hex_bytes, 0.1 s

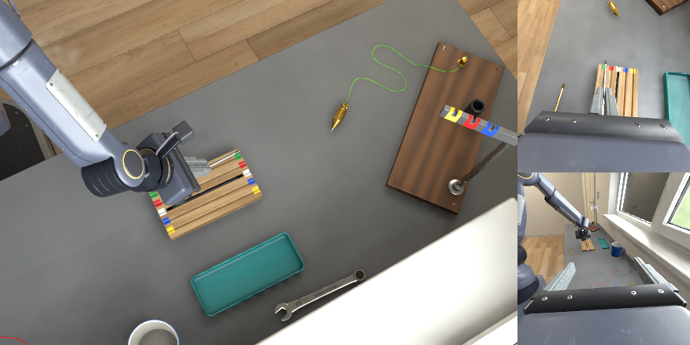R -574 797 103, 96 25 16, 20 -14 -97, 110. L -29 1044 375, 54 78 31, 50 0 -87, 4. Camera 1908, 6 94 33, 100 -7 0

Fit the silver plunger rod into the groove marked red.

8008008008008008000007B882482F7F3804817FFC
